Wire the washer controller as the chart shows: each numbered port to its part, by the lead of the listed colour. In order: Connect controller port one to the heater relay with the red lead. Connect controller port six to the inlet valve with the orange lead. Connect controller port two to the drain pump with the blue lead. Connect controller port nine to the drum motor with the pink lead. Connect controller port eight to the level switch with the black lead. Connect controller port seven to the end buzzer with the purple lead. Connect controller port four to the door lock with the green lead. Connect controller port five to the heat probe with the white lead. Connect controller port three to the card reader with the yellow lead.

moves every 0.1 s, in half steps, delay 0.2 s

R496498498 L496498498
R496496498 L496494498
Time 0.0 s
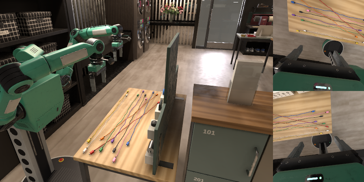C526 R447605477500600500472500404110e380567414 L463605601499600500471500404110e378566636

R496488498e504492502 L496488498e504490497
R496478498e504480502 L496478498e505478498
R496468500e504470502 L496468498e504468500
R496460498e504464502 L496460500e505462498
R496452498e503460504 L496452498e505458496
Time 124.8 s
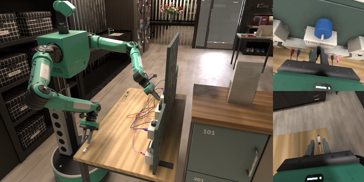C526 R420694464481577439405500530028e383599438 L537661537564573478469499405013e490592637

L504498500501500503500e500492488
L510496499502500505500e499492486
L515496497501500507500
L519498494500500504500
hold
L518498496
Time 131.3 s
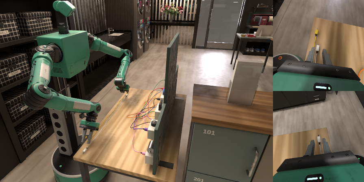C526 R420696463480577439405500531028e383600439 L473698636519577561595501469023e473623689

R494534490 L503536515
R497524494e511508506 L501526510
R497512496 L500512504
hold
L501504503
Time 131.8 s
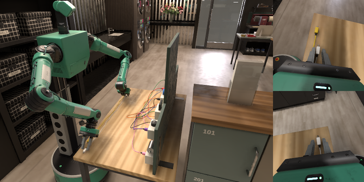C526 R419705460480577439405500531028e384603440 L474706639520576561595500470023e471625690

hold
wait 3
R500498504
hold
hold
hold
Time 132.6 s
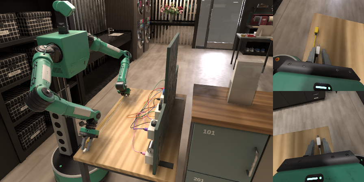C526 R419705460480577439405500531028e384603440 L474706639519576562595500470023e471625690

R499498502498500499472 L499504502498500499477
hold
hold
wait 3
R505472498500498500500 L506474501500504500500e509482500
R515446497502492501500 L514446496500508500500e516468504
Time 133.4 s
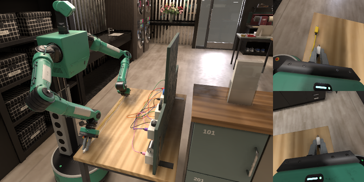C526 R419705460480576439405500531013e384603440 L474706639520577561595500470013e471625690

R531428494502484501500 L528424486500516500500e521458503
R546422491500478500500 L541418475502522501500e524456493
R568432489500472500500 L561428458503528499500e530456478
R581452489500466500500 L575448445500534500500e532458467
R590462490500464500500 L581458439500536500500e529462463
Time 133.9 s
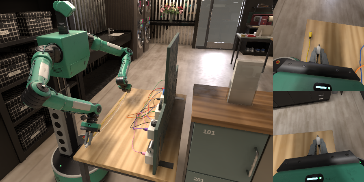C526 R427690458488577437402500518013e382593437 L482690635528577558590500457013e477615689

R590464490498464499500 L580460437500536500500e527464463
R586464492499464497500 L571464436500538500500e525466463
R583466495501464498500 L563466434500538500500e522468464
R577468501501464498500 L552468430498536499500e518472462
R569472511500464500500 L543470425498536499500e517476461
